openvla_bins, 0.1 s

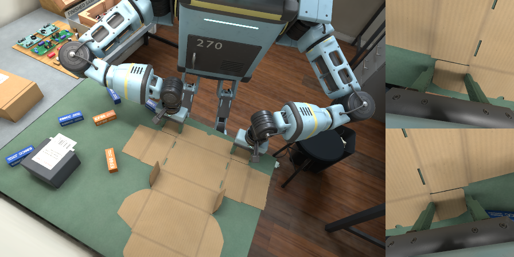R -86 -5 927, -8 58 81, -93 -34 15, 67. L 192 103 892, -15 55 82, -92 -38 8, 68. Base. Camera 777, 12 -57 -82

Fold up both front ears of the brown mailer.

130 125 123 127 129 128 152 128 124 123 130 126 129 153 128 128 128
